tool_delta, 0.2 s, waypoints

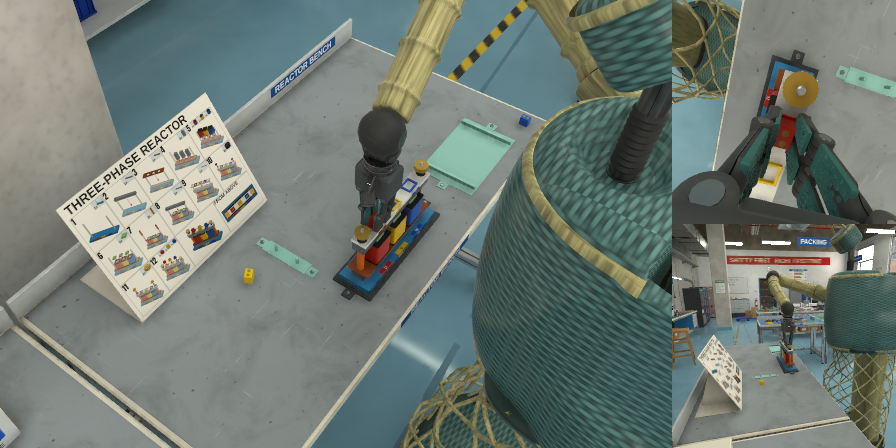R 85 1078 913, 0 100 0, -82 0 58, 17. Base. Camera 1253, 0 77 64, 100 0 0

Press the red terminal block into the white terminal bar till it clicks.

R500500507500500500489 B500500500
